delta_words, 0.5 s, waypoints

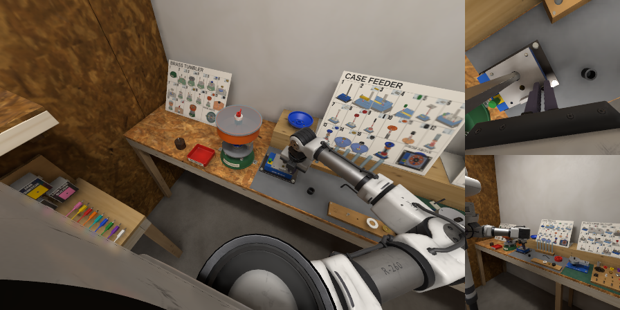R 260 609 425, 14 98 15, 75 -1 -66, 8. Base. Camera 669, 0 77 64, 100 0 0

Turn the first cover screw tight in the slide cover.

R left 1 cw 6 close 2 B500500500
